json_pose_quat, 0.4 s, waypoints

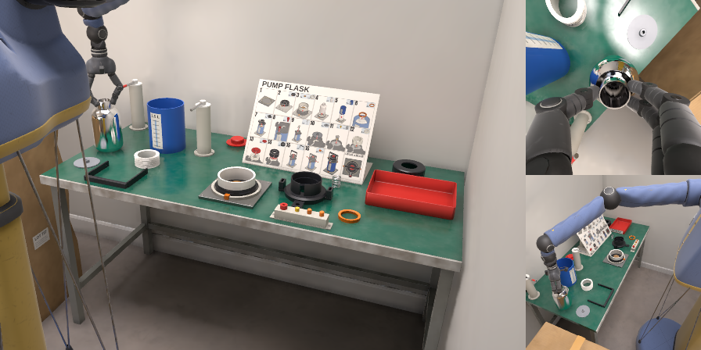R 827 292 211, 0 0 -100, -58 82 0, 43, tips 0 -33 176, 15 32 178, -15 33 178. Base. Camera -838 -968 846, 85 30 -43, 34 -94 2
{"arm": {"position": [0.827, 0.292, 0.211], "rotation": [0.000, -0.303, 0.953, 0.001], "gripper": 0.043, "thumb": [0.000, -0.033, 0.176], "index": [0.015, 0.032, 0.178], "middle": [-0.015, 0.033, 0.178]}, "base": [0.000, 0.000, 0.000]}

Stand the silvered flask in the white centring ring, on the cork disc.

{"arm": {"position": [0.815, 0.248, 0.239], "rotation": [0.001, -0.303, 0.953, 0.000], "gripper": 0.028, "thumb": [0.000, -0.013, 0.170], "index": [0.015, 0.018, 0.174], "middle": [-0.015, 0.016, 0.174]}}
